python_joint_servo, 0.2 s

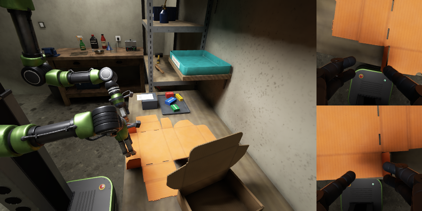R joints -6 -12 107 40 -80 85, 436 -116 102, 27 1 -96, 6 -100 0, 44, tips 0 -31 146, 12 30 147, -12 30 147. L joints -9 -16 111 37 -72 94, 418 113 102, 27 3 -96, 10 -100 0, 44, tips 0 31 145, 12 -30 147, -12 -30 147. Torso joints 816. Base. Camera 470 -558 599, 16 82 -55, 98 -18 1
right.servo_j([-0.103, -0.210, 1.870, 0.696, -1.405, 1.482])
right.gripper.move(0.044)
right.move_thumb(0.000, -0.031, 0.146)
right.move_index(0.012, 0.030, 0.147)
right.move_middle(-0.012, 0.030, 0.147)
left.servo_j([-0.155, -0.283, 1.932, 0.643, -1.263, 1.649])
left.gripper.move(0.044)
left.move_thumb(0.000, 0.031, 0.145)
left.move_index(0.012, -0.030, 0.147)
left.move_middle(-0.012, -0.030, 0.147)
torso.move(0.816)
base.move(0.000, 0.000, 0.000)

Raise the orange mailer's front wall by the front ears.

right.servo_j([-0.101, -0.208, 1.867, 0.701, -1.413, 1.460])
left.servo_j([-0.158, -0.286, 1.932, 0.642, -1.262, 1.631])
left.move_thumb(0.000, 0.032, 0.146)
left.move_index(0.012, -0.029, 0.147)
left.move_middle(-0.012, -0.029, 0.147)
